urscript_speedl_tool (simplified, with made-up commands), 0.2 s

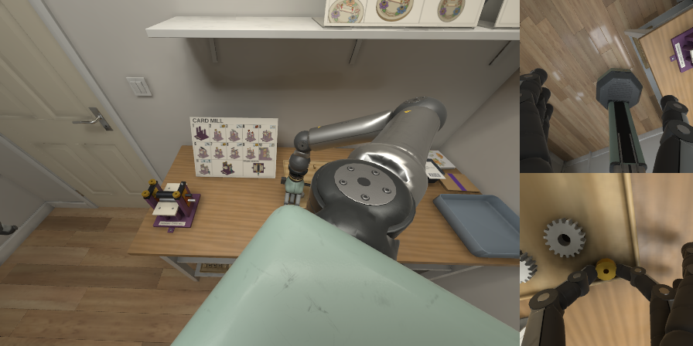R 146 677 448, 0 100 -3, -18 -2 -98, 18, tips 0 -19 144, 23 88 140, 0 17 146, -23 88 140. L -550 330 85, 0 100 0, 59 0 81, 126, tips 0 76 145, 23 -74 147, 0 -74 147, -23 -74 147. Base. Head -54 48. Camera 702, 0 75 67, 100 0 0

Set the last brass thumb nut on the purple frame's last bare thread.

right: speedl(in_tool([0.000, 0.000, 0.000, 0.00, 0.00, 0.00]), a=5)
right: rq_move(248)
right: set_thumb([0.000, 0.000, 0.000])
right: set_index([0.000, -0.014, 0.008])
right: set_middle([0.000, 0.000, 0.000])
right: set_ring([0.000, -0.014, 0.007])
left: speedl(in_tool([0.000, 0.000, 0.000, 0.00, 0.00, 0.00]), a=5)
left: rq_move(0)
left: set_thumb([0.000, 0.000, 0.000])
left: set_index([0.000, 0.000, 0.000])
left: set_middle([0.000, 0.000, 0.000])
left: set_ring([0.000, 0.000, 0.000])
set_base([0.000, 0.000, 0.00])
set_head([0.00, 0.00])
